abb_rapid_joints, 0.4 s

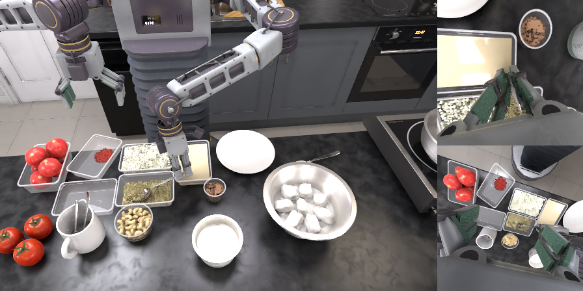R joints 98 41 -81 97 -82 104 -123, 564 -158 292, 0 0 -100, 0 100 0, 112. L joints 89 20 -100 84 78 -81 -7, 631 37 68, 18 11 -98, 94 28 20, 11. Torso joints 417. Camera 1179 84 761, -68 8 -73, 10 99 1
T_ROB_R: MoveAbsJ [98.2,41.5,-80.6,97.3,-82.0,103.7,-122.7], vmax, fine, tool0;
T_ROB_R: g_MoveTo 111.9;
T_ROB_L: MoveAbsJ [89.1,20.4,-100.2,84.0,77.7,-81.0,-7.4], vmax, fine, tool0;
T_ROB_L: g_MoveTo 11.1;
Set_torso [417.1];

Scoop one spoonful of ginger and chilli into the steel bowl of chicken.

T_ROB_R: g_MoveTo 112.0;
T_ROB_L: MoveAbsJ [91.3,19.9,-103.5,90.6,69.1,-80.2,-5.8], vmax, fine, tool0;
T_ROB_L: g_MoveTo 0.0;
